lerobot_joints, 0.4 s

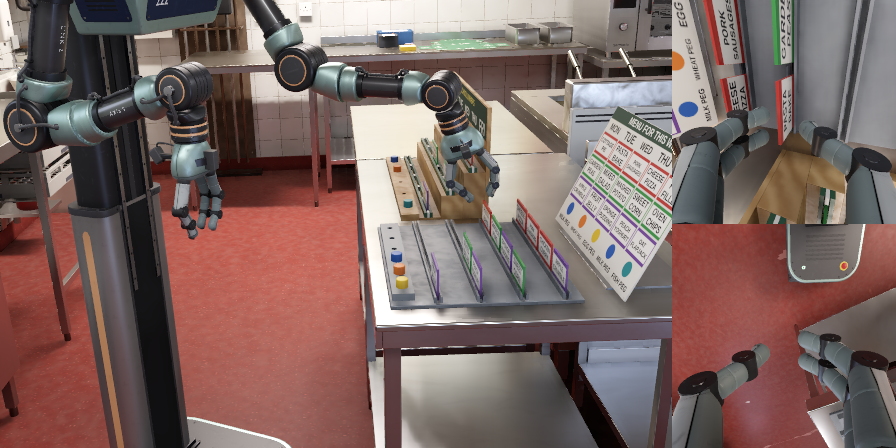R joints -24 2 133 2 -109 -90, 277 -241 169, 0 0 -100, -2 100 0, 26, tips 0 -22 146, 12 21 147, -12 21 147. L joints 26 1 62 -8 -69 21, 631 279 100, 32 15 -94, -88 -31 -35, 27, tips 0 23 145, 12 -21 147, -12 -22 146. Torso joints 945. Base. Camera 976 -1212 594, -39 85 -35, 91 40 -4
{"right_j1.pos": -24.1, "right_j2.pos": 2.0, "right_j3.pos": 133.0, "right_j4.pos": 2.1, "right_j5.pos": -108.9, "right_j6.pos": -89.5, "right_grip.pos": 21, "right_thumb_x.pos": 0.0, "right_thumb_y.pos": -22.0, "right_thumb_z.pos": 145.5, "right_index_x.pos": 11.5, "right_index_y.pos": 21.0, "right_index_z.pos": 146.5, "right_middle_x.pos": -11.5, "right_middle_y.pos": 21.0, "right_middle_z.pos": 146.5, "left_j1.pos": 26.4, "left_j2.pos": 0.8, "left_j3.pos": 61.8, "left_j4.pos": -8.2, "left_j5.pos": -69.4, "left_j6.pos": 21.1, "left_grip.pos": 22, "left_thumb_x.pos": 0.0, "left_thumb_y.pos": 22.9, "left_thumb_z.pos": 145.3, "left_index_x.pos": 11.5, "left_index_y.pos": -21.3, "left_index_z.pos": 146.6, "left_middle_x.pos": -11.5, "left_middle_y.pos": -21.5, "left_middle_z.pos": 146.4, "t1.pos": 945.0, "forward.pos": 0.0, "left.pos": 0.0, "turn_left.pos": 0.0}

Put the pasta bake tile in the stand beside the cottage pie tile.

{"right_j1.pos": -24.2, "right_j2.pos": 2.0, "right_j3.pos": 133.1, "right_j4.pos": 2.2, "right_j5.pos": -108.8, "right_j6.pos": -89.5, "right_grip.pos": 20, "right_thumb_x.pos": 0.0, "right_thumb_y.pos": -22.6, "right_thumb_z.pos": 146.1, "right_index_x.pos": 11.5, "right_index_y.pos": 21.1, "right_index_z.pos": 146.2, "right_middle_x.pos": -11.5, "right_middle_y.pos": 21.1, "right_middle_z.pos": 146.2, "left_j1.pos": 30.4, "left_j2.pos": -0.2, "left_j3.pos": 53.1, "left_j4.pos": -10.3, "left_j5.pos": -63.8, "left_j6.pos": 26.7, "left_grip.pos": 22, "left_thumb_x.pos": 0.0, "left_thumb_y.pos": 23.3, "left_thumb_z.pos": 145.2, "left_index_x.pos": 11.5, "left_index_y.pos": -20.9, "left_index_z.pos": 146.6, "left_middle_x.pos": -11.5, "left_middle_y.pos": -21.0, "left_middle_z.pos": 146.4, "t1.pos": 945.0, "forward.pos": 0.0, "left.pos": 0.0, "turn_left.pos": 0.0}
